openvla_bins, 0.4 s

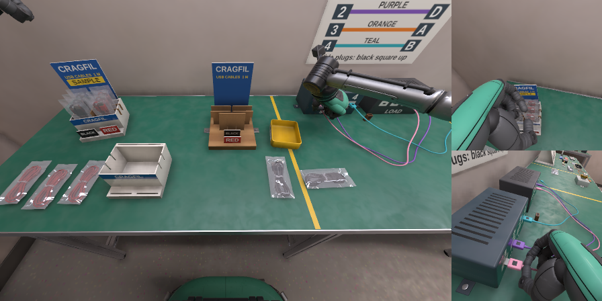R 340 -141 574, 4 26 96, 100 4 -5, 0, tips 18 40 107, 19 51 108, 6 45 63, -10 43 56, -22 42 51. L -336 -226 281, 34 39 86, 63 59 -51, 5, tips 17 -32 107, 18 -61 108, 6 -44 74, -10 -40 66, -22 -39 59. Base. Head 0 35. Camera 389, 0 -65 -76

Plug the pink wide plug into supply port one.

127 125 132 132 131 132 0 128 128 128 128 128 128 128 128 128 128 128 128 128 128 128 128 128 128 128 128 128 13 128 128 128 128 128 128 128 128 128 128 128 128 128 128 128 128 128 128 128 128
